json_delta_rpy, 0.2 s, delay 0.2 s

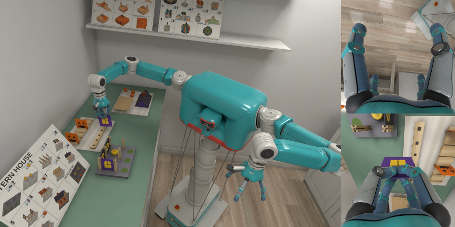R 452 -476 196, -3 10 -99, -15 -98 -9, 1, tips 0 -7 122, 7 0 123, 0 7 123, -7 0 123. L 385 327 265, 0 0 -100, 0 -100 0, 126, tips 0 73 123, 73 0 123, 0 -73 123, -73 0 123. Base. Camera 996 383 934, -66 -48 -58, -64 76 10

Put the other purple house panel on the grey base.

{"right": {"position": {"x": 2.9, "y": 36.8, "z": 1.7}, "rotation": {"roll": 0.7, "pitch": 0.2, "yaw": 0.0}, "grip": 0.00, "thumb": {"thumb_x": 0.0, "thumb_y": 0.1, "thumb_z": -0.9}, "middle": {"middle_x": 1.0, "middle_y": 1.1, "middle_z": 0.5}}}
